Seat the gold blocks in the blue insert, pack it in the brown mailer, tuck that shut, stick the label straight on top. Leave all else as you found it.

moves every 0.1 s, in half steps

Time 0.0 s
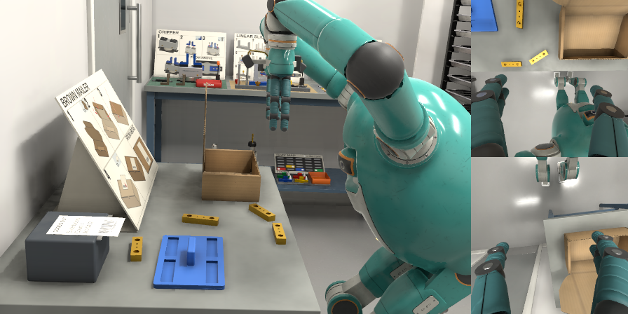C516 R529568609501600500497500400126t500425646i512574647m488574647e536523682 L525557533500600500503500600126t500575645i512426647m488426647e558524470

Rt500501500i500499500m500499500 Lt500499500i500501500m500501500
Rt500509500i500491500m500491500 L494504495500492500500t500491500i500509500m500509500
Rt500512500i500488500m500488500 L483510485500476500500t500488500i500512500m500512500e496514494
Rt500511500i500489500m500489500 L471518474500458500500t500489500i500511500m500511500e497520489
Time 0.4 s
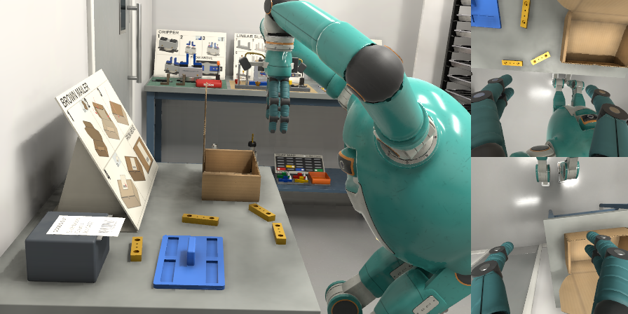C516 R529568609501600500497500400112t500435646i512564647m488564647e536523682 L523559531500600500491500600113t500566646i512436647m488436647e558525470

Rt500508499i500490499m500490499 L460524464500442500500t500491500i500509500m500509500
Rt500507500i500489500m500489500 L454526458500434500500t500494500i500504500m500504500
Rt500506500i500489500m500489500 L453528456500432500500t500497500i500500499m500500499
Rt500506500i500488500m500488500 L453528456499432502500t500498501i500506500m500506500
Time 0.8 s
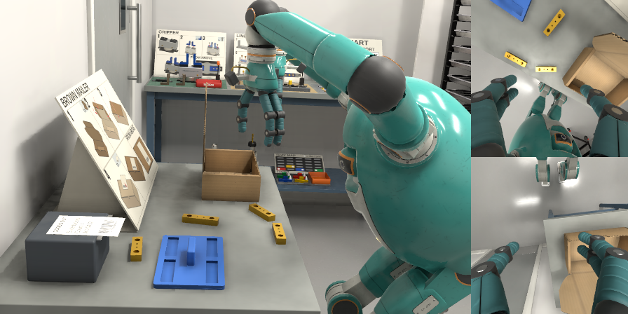C516 R529568609501600500497500400092t500443646i512551647m488551647e536523682 L513564522501600500445500583101t500559646i512441647m488441647e558529467

Rt500507500i500489500m500489500 L452528457499432502500t500502500i500502500m500502500
Rt500508500i500489500m500489500 L452528457500430500500t500497501i500505501m500505501
Rt500508500i500488500m500488500 L453530456500432500500t500485500i500512501m500512501e502506496
Rt500508500i500488500m500488500 L453528456499432502500t500498500i500502500m500502500
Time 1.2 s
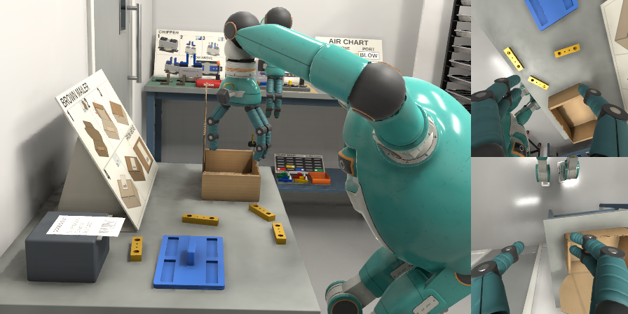C516 R529568609501600500497500400073t500451646i512540647m488540647e536523682 L504570513501600501413500550092t500555647i512447647m488447647e558532466

Rt500509500i500489500m500489500 L454526458499432502500t500503498i500496499m500496499
Rt500509500i500495500m500495500 L454528458500432500500t500508499
Rt500510500i500496500m500496500 L452530457500432500500t500504499
Rt500512500 L452530457500432500500i500498500m500498500
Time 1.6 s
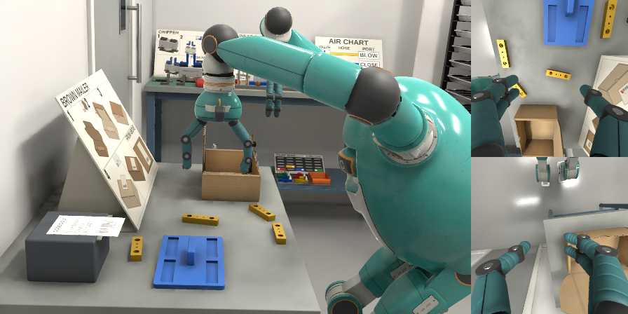C516 R529568609500600500497500400051t500462646i512531647m488531647e536523682 L492577503500600501400500494098t500558646i512443646m488443646e557533466

Rt500503499i500495499m500495499 L452528457499432502500e486500509
Rt500511497i500489497m500489497 L454528458499432502500
Rt500503499i500498499m500498499 L452526457500432500500
Rt500511498i500495499m500495499 L453528456500432500500
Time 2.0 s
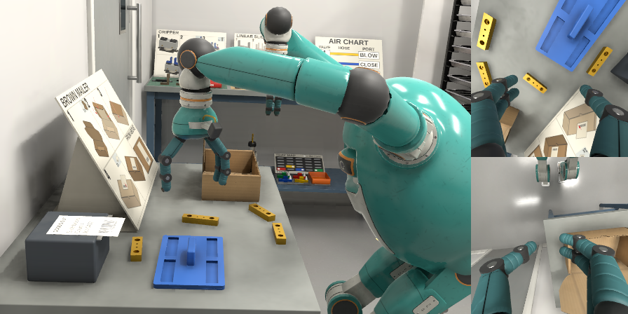C516 R529568609500600500497500400036t500471644i512524645m488524645e536524682 L482583493500600501417501445098t500558646i512443647m488443647e553534468

Rt500499501i500506501m500506501 L453530456498432499500
Ri500505501m500505501 L455530457498432499500
L452528457499432502500
L452528457499432502500
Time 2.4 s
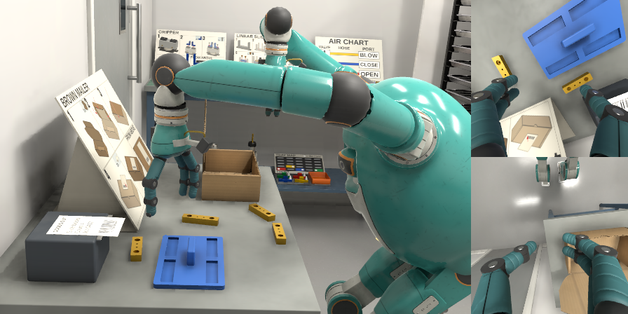C516 R529568609500600500497500400040t500471645i512528646m488528646e536523682 L473588485500600501450501414098t500558646i512443647m488443647e546537472

L452528457500432500500e463510528
L456528459500434500500e461508532
L458526460497438501500e460514534
L465522467497450501500e465520529
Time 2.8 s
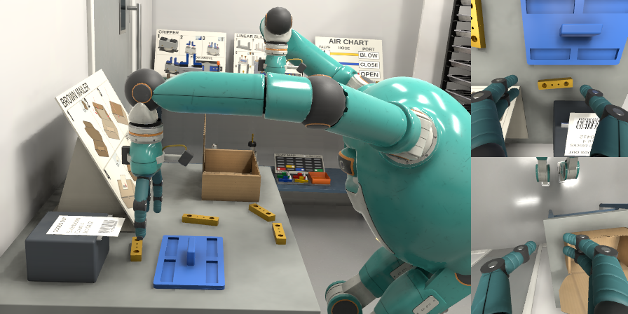C516 R529568609500600500497500400042t500470645i512529646m488529646e536523682 L463594476500600501498501400098t500558646i512443647m488443647e537539479

L477514479500468500500
L489506490500484500500
L496502495
L498500499499498502500
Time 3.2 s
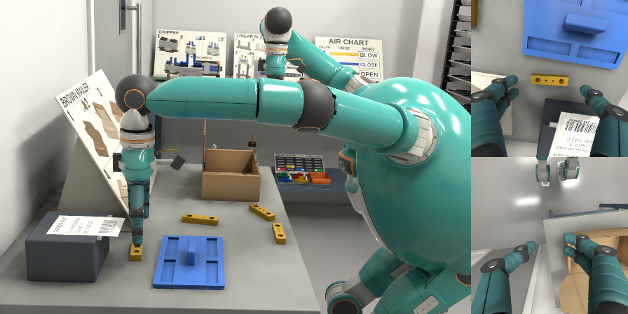C516 R529568609501600500497500400042t500470645i512529646m488529646e536524682 L459596473500600501514501401098t500558646i512443647m488443647e533542482

hold
L500500500500500500500
hold
L500500500
hold
Lt500498500i500501500m500501500
L500508500t500495500i500505500m500505500
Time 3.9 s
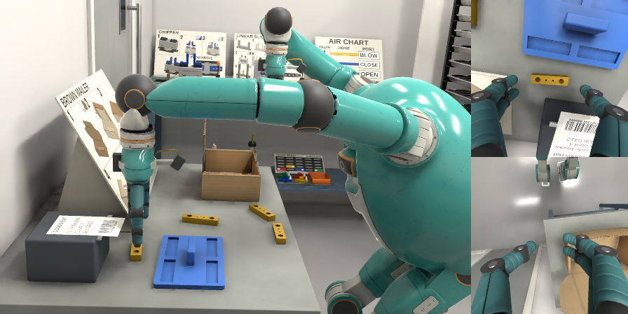C516 R529568609501600500497500400042t500470645i512529646m488529646e536524682 L459596473500600501514501401098t500558646i512443647m488443647e534542482

L497520501500502500500
L497532501500504500500t500497500i500502500m500502500
L497538501t500494501i500503501m500503501
L498536499500502500500t500495500i500508500m500508500
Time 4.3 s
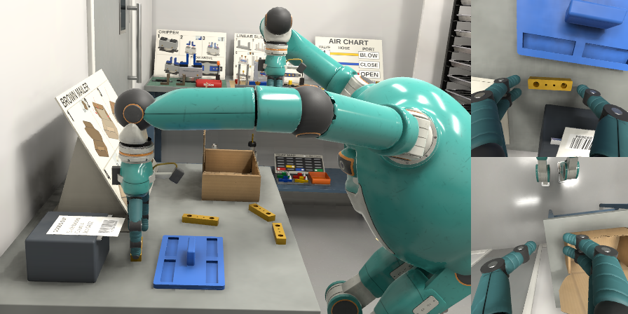C516 R529568609501600500497500400042t500470645i512529646m488529646e536524682 L459603473500600501512501401087t500551646i512447647m488447647e533544481

L500526500t500491500i500512500m500512500
L500516500t500492500i500511500m500511500
L500506500t500493500i500505500m500505500
Lt500505500i500501500m500501500
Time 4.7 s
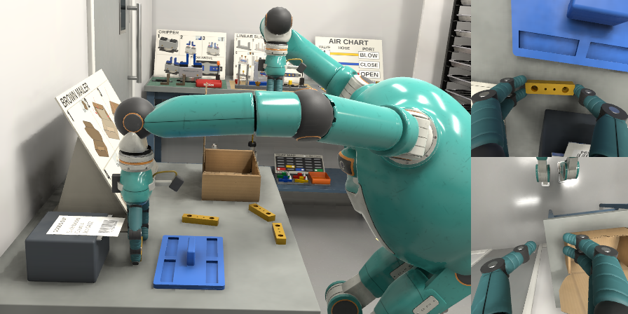C516 R529568609500600500497500400042t500470645i512529646m488529646e536524682 L459606473500600501512501401073t500546646i512456647m488456647e533546481

Lt500501500i500503500m500503500
Lt500497500i500505500m500505500
Lt500494500i500506500m500506500
Rt500504500i500496500m500496500 L501498498t500492499i500509499m500509499
Rt500503500i500497500m500497500 L501490498t500491499m500509499
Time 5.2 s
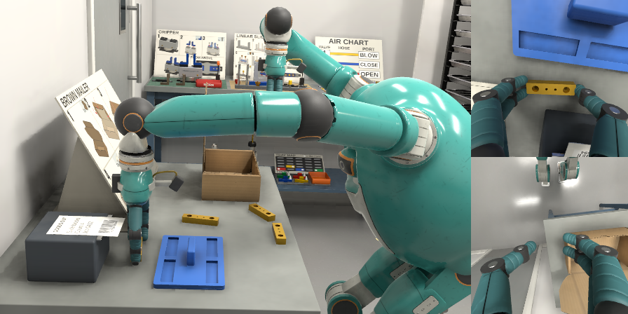C516 R529568609501600500497500400041t500471645i512529646m488529646e536524682 L459606473500600501512501401072t500547646i512458647m488458647e533546481

Rt500512497i500491498m500491498 L502476501
Rt500502500i500499500m500499500 L507446504t500490500
Rt500510497i500492498m500492498 L512418504
Rt500498501i500502501m500502501 L504408505
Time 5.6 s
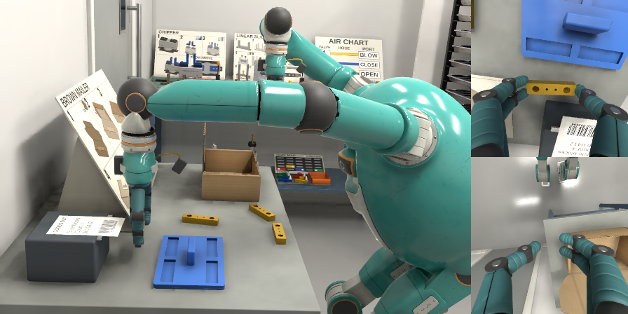C516 R529568609501600500497500400029t500478644i512523645m488523645e536524682 L460598473500600501512501401072t500548645i512459647m488459647e535541481

Rt500496501 L495414502
Rt500494502 L489438499
L491464495
L495484497
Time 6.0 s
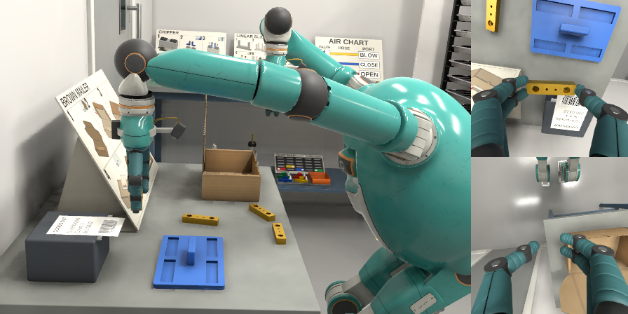C516 R529568609501600500497500400033t500475645i512524646m488524646e536524682 L459581473500600501512501401072t500548645i512459647m488459647e531538488

hold
hold
hold
B498502501
B493508503
